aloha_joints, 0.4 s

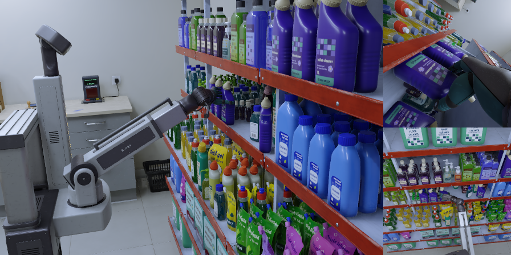R joints -3 117 111 56 -57 -131, 743 178 448, 96 18 -22, -19 98 0, 83, tips 19 2 123, 21 100 120, 4 99 123, -12 101 120, -28 103 97. Torso joints 513. Base. Camera 167 -1564 832, 21 94 -27, 97 -23 -4
[-0.060, 2.043, 0.111, 0.975, -1.000, -2.280, 0.89, 0.019, 0.002, 0.123, 0.021, 0.100, 0.120, 0.004, 0.099, 0.123, -0.012, 0.101, 0.120, -0.028, 0.103, 0.097, 0.513, 0.000, 0.000, 0.000]

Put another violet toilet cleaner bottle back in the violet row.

[-0.059, 2.058, 0.115, 0.970, -1.007, -2.265, 0.73, 0.013, 0.035, 0.119, 0.021, 0.085, 0.123, 0.004, 0.083, 0.123, -0.012, 0.098, 0.121, -0.028, 0.103, 0.097, 0.513, 0.000, 0.000, 0.000]
